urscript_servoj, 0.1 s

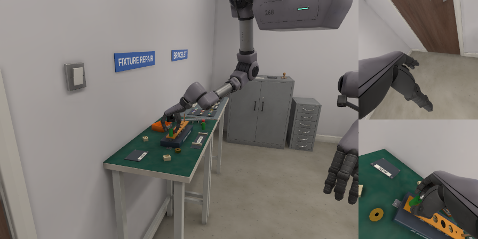R joints -26 6 98 -36 -55 75, 295 -390 87, 3 -5 -100, 57 -82 6, 33, tips 15 23 124, 23 71 125, 5 71 126, -11 40 66, -27 38 60. L joints -20 22 121 13 -63 12, 381 348 206, 0 0 -100, -100 0 0, 96, tips 15 12 123, 26 -105 124, 5 -106 125, -16 -106 122, -40 -102 103. Torso joints 680. Base. Camera 924 469 476, -59 -75 -30, -79 62 1
servoj([-0.4467, 0.1000, 1.7046, -0.6233, -0.9542, 1.3138]) # right
rq_move(168) # right
set_thumb([0.015, 0.023, 0.124]) # right
set_index([0.023, 0.071, 0.125]) # right
set_middle([0.005, 0.071, 0.126]) # right
set_ring([-0.011, 0.040, 0.066]) # right
set_little([-0.027, 0.038, 0.060]) # right
servoj([-0.3448, 0.3812, 2.1113, 0.2307, -1.0983, 0.2165]) # left
rq_move(0) # left
set_thumb([0.015, 0.012, 0.123]) # left
set_index([0.026, -0.105, 0.124]) # left
set_middle([0.005, -0.106, 0.125]) # left
set_ring([-0.016, -0.106, 0.122]) # left
set_little([-0.040, -0.102, 0.103]) # left
set_torso([0.680])
set_base([0.000, 0.000, 0.0000])

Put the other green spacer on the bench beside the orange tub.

servoj([-0.4456, 0.1001, 1.6968, -0.6255, -0.9481, 1.3197]) # right
rq_move(167) # right
set_index([0.023, 0.071, 0.126]) # right
set_ring([-0.012, 0.041, 0.065]) # right
